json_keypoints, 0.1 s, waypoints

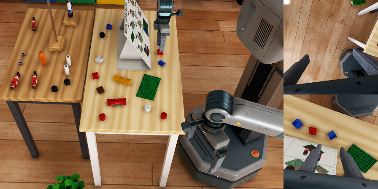R 365 -359 148, 0 0 -100, 29 96 0, 54. L 634 369 404, 0 0 -100, 0 -100 0, 128. Base. Camera 1077 724 1365, -31 -53 -79, -89 44 5
{"right": {"points": [365.4, -359.5, 267.6, 354.2, -394.8, 147.6, 375.9, -324.0, 147.5]}, "left": {"points": [634.7, 369.1, 523.5, 634.4, 295.0, 403.6, 634.4, 443.0, 403.4]}, "base": [0.0, 0.0, 0.000]}

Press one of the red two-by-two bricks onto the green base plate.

{"right": {"points": [318.3, -419.9, 186.0, 308.3, -455.1, 65.9, 328.2, -383.8, 66.2]}, "left": {"points": [634.8, 369.8, 523.2, 634.6, 295.7, 403.3, 634.6, 443.7, 403.2]}, "base": [-0.1, -0.2, 0.000]}
